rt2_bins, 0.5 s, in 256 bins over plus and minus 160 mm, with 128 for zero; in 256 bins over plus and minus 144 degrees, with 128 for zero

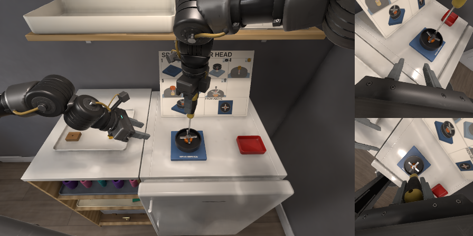R 522 55 231, 0 0 -100, 95 -32 0, 33. L 473 216 125, 43 -51 -74, -76 -65 0, 50. Base. Head 12 46. Camera 129 17 589, 67 14 -73, 21 -98 0

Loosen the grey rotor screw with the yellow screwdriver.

0 129 128 128 128 128 72 255 128 128 128 128 128 128 138 128 128 128 128 128
